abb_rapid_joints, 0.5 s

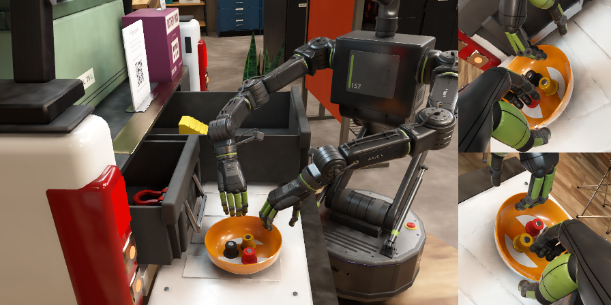R joints 70 21 -65 47 84 -63 -32, 644 -145 74, -10 -2 -99, 65 76 -8, 44, tips 15 17 124, 21 76 125, 4 76 125, -12 77 122, -27 79 109. L joints 76 11 -87 50 91 -44 -19, 639 -10 71, 1 -3 -100, -61 80 -3, 44, tips 15 -17 125, 21 -76 126, 4 -77 126, -12 -77 122, -28 -79 109. Torso joints 175. Camera 1388 430 721, -69 -56 -45, -62 78 -3
T_ROB_R: MoveAbsJ [69.9,21.4,-64.7,46.6,83.9,-62.9,-31.8], vmax, fine, tool0;
T_ROB_R: g_MoveTo 43.8;
T_ROB_R: Set_thumb [15.2,17.5,124.2];
T_ROB_R: Set_index [21.0,76.4,125.2];
T_ROB_R: Set_middle [4.1,76.1,125.2];
T_ROB_R: Set_ring [-12.4,77.2,121.8];
T_ROB_R: Set_little [-27.2,79.1,108.7];
T_ROB_L: MoveAbsJ [76.0,10.6,-86.6,49.7,91.4,-44.1,-19.2], vmax, fine, tool0;
T_ROB_L: g_MoveTo 43.9;
T_ROB_L: Set_thumb [15.0,-17.4,124.6];
T_ROB_L: Set_index [21.3,-75.9,125.5];
T_ROB_L: Set_middle [3.7,-76.7,125.5];
T_ROB_L: Set_ring [-12.2,-77.0,121.6];
T_ROB_L: Set_little [-27.6,-78.8,109.4];
Set_torso [175.1];

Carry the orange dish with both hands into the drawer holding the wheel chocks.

T_ROB_R: MoveAbsJ [70.7,19.2,-66.1,44.0,82.5,-64.6,-30.3], vmax, fine, tool0;
T_ROB_R: g_MoveTo 44.0;
T_ROB_R: Set_thumb [15.3,17.3,124.2];
T_ROB_R: Set_middle [4.1,75.5,125.2];
T_ROB_R: Set_ring [-12.5,77.4,121.8];
T_ROB_R: Set_little [-27.2,79.0,109.5];
T_ROB_L: MoveAbsJ [75.2,8.6,-85.3,44.5,92.3,-43.9,-23.4], vmax, fine, tool0;
T_ROB_L: g_MoveTo 44.0;
T_ROB_L: Set_thumb [14.6,-17.2,124.1];
T_ROB_L: Set_index [21.5,-75.6,125.6];
T_ROB_L: Set_middle [3.7,-77.3,125.6];
T_ROB_L: Set_ring [-12.2,-76.3,121.3];
T_ROB_L: Set_little [-27.5,-79.2,109.5];
